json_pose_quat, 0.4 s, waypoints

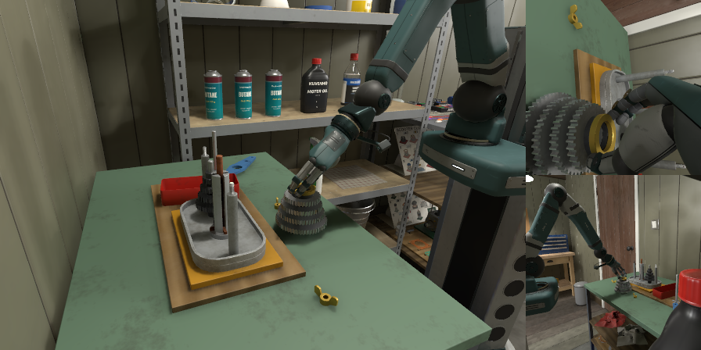R 549 144 888, 40 -30 -87, 64 77 3, 50, tips 17 17 125, 21 79 125, 6 85 125. Camera 716 764 1176, -11 -92 -38, -99 12 1
{"arm": {"position": [0.549, 0.144, 0.888], "rotation": [0.249, 0.331, 0.907, -0.074], "gripper": 0.050, "thumb": [0.017, 0.017, 0.125], "index": [0.021, 0.079, 0.125], "middle": [0.006, 0.085, 0.125]}}

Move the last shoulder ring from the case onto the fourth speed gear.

{"arm": {"position": [0.550, 0.144, 0.912], "rotation": [0.248, 0.330, 0.908, -0.074], "gripper": 0.055, "thumb": [0.017, 0.014, 0.125], "index": [0.021, 0.082, 0.125], "middle": [0.006, 0.083, 0.125]}}
